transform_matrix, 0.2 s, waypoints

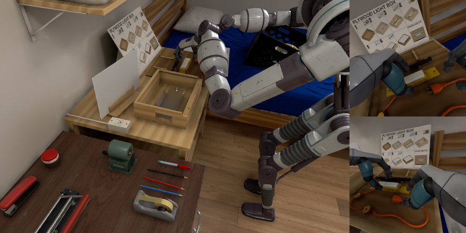R 624 -376 68, 5 65 -76, 100 1 7, 14, tips 22 34 153, 23 82 155, 9 54 93. L 672 -241 71, 0 -19 -98, -100 -4 0, 55, tips 21 -20 153, 30 -96 154, 6 -96 154. Base. Camera 379 1039 764, 20 -72 -66, -95 -30 4
right matrix: -0.052 0.997 0.050 0.624 0.763 0.008 0.646 -0.376 0.644 0.072 -0.762 0.068; gripper: 0.014; thumb: 0.022 0.034 0.153; index: 0.023 0.082 0.155; middle: 0.009 0.054 0.093
left matrix: 0.037 -0.999 0.004 0.672 -0.981 -0.037 -0.191 -0.241 0.191 0.003 -0.982 0.071; gripper: 0.055; thumb: 0.021 -0.020 0.153; index: 0.030 -0.096 0.154; middle: 0.006 -0.096 0.154
base: 0.000 0.000 0.000

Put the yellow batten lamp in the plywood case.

right matrix: -0.052 0.997 0.051 0.624 0.765 0.007 0.645 -0.374 0.642 0.073 -0.763 0.060; thumb: 0.022 0.033 0.153; middle: 0.008 0.054 0.093
left thumb: 0.022 -0.020 0.153; middle: 0.006 -0.096 0.155
